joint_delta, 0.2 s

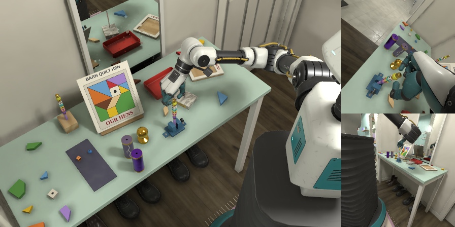R joints 4 56 115 75 -72 -24, 432 -331 981, 0 0 -100, 70 71 0, 18, tips 17 23 107, 17 69 108, 6 44 74, -10 40 66, -21 39 59. Torso joints 406. Base. Camera 353 547 2019, 7 -62 -78, -100 -8 -2

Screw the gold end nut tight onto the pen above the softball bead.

R500500500500500500499t500501500i501496499m500500500r501500500l500499499 B500500500
